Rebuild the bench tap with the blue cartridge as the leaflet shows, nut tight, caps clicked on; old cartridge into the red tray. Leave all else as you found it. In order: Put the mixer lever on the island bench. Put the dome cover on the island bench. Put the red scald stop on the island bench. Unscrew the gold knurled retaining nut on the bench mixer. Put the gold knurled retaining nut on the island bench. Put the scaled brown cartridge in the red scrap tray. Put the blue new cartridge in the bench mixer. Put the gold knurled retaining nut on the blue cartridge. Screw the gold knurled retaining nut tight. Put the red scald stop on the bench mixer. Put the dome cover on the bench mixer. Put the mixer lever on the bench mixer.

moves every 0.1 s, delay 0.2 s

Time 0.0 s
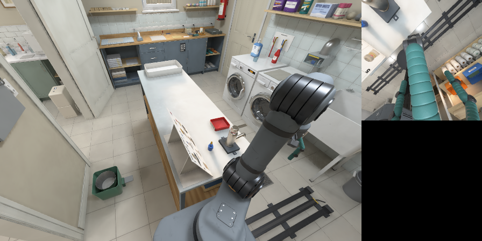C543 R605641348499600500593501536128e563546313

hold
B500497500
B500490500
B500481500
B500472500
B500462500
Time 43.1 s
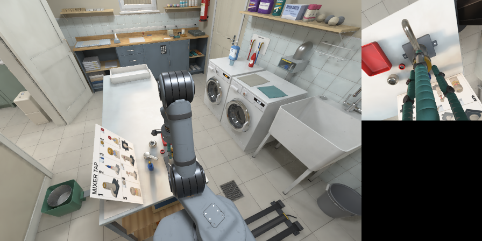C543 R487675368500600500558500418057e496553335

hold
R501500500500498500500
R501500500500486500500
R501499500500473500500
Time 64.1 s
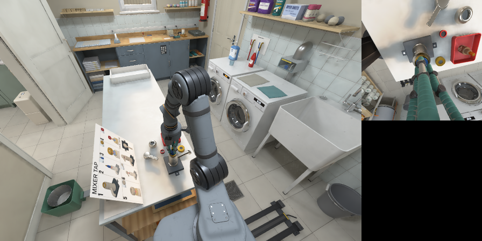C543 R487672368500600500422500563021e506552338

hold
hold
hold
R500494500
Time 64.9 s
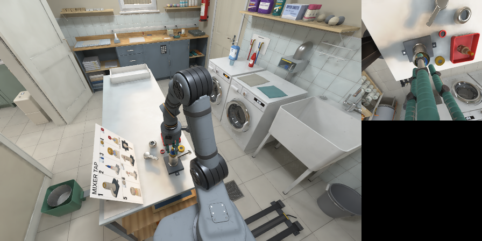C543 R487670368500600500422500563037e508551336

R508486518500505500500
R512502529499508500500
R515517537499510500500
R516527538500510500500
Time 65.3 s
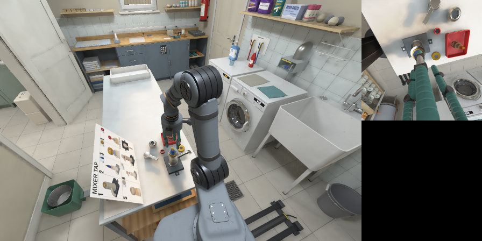C543 R489659372500600501425500566058e512548332

R515534534501509500500
R513539528501509500500
R510543523501510500500
R507545518502509500500
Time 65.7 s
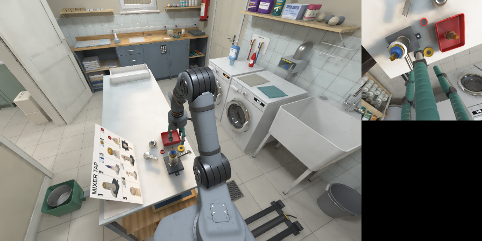C543 R494668385500600499434501575067e512556348

R505544513502508500500
R503538507501507500500
R501529503501505500500
R499518501501503500500
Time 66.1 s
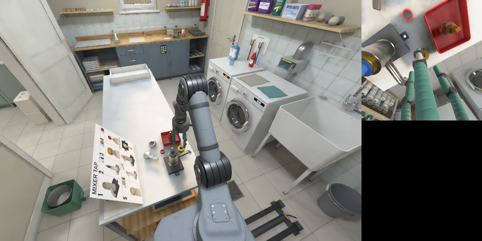C543 R498689395500600499446501584067e510568362

R499507500
hold
R500500499
hold
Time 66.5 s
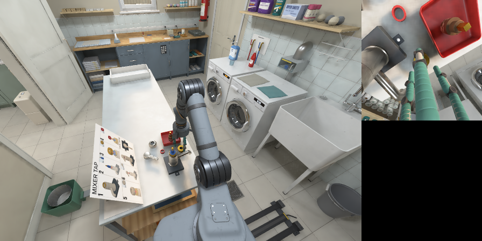C543 R499698396500600499450501587067e509574367

hold
hold
R501508500500493500500
R501517500500487500500
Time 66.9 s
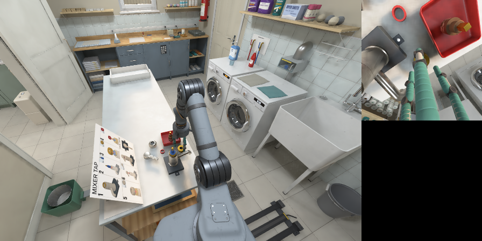C543 R499698396500600500450500587067e509574367

R501518500500490500500
R500515500
R500508500
R500502500
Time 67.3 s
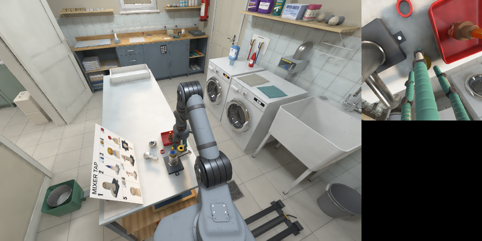C543 R499704396500600499439501580067e508578369

hold
R500500500500500500472
hold
hold
hold
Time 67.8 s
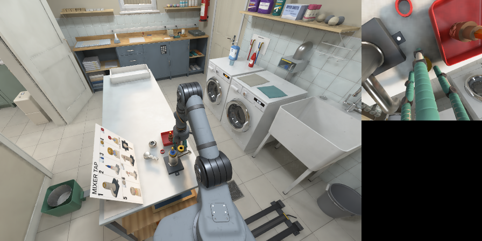C543 R499706396500600500439501580067e508580370

hold
hold
hold
hold
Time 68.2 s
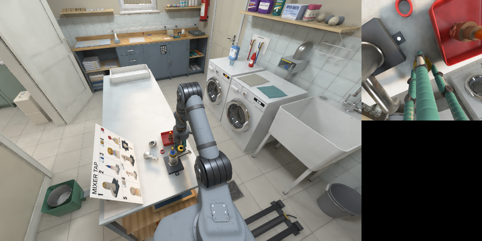C543 R499706396500600500439501580049e508580370

hold
hold
hold
hold
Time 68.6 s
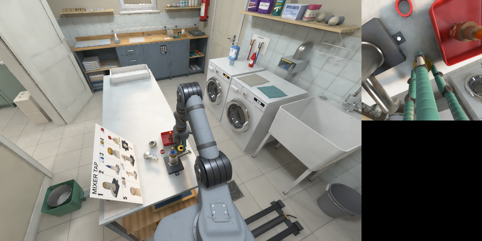C543 R499706396500600500439501580048e508580370

R500491500
R500479500
R500466498
R499458496500498500500
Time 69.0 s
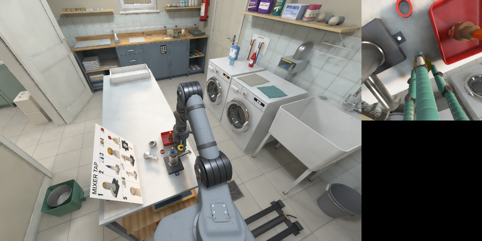C543 R499703396500600500439500580048e508579369

R497454492500490500500
R495453489500481500500
R493454484499476500500
R491455480499475500500
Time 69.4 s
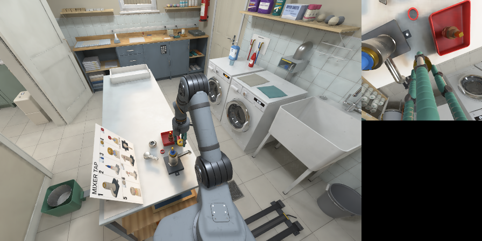C543 R498684393500600501431499573048e511566360

R489459476499474499500
R486463471499474499500e499479465
R484469466499474500500e499482464
R483478464499474500500
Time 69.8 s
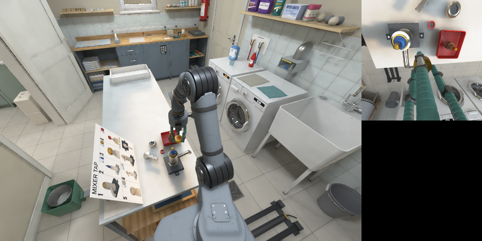C543 R494665384500600501409500541048e513554345

R486492468499473499500
R489506476499475499500
R493518487499480500500
R497525496499486501500
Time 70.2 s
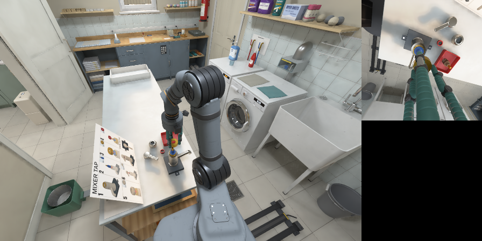C543 R488658370500600501400500503048e513548331

R500523499
R501517500
R500509500501500500500
hold
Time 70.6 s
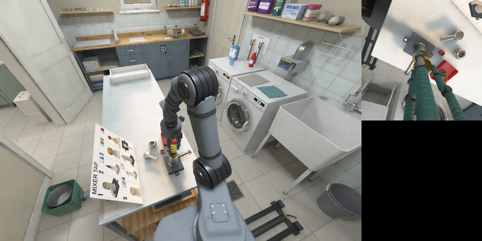C543 R487668367500600499401500486048e510550334

hold
hold
R501502500500505500500
R501505500500512500500
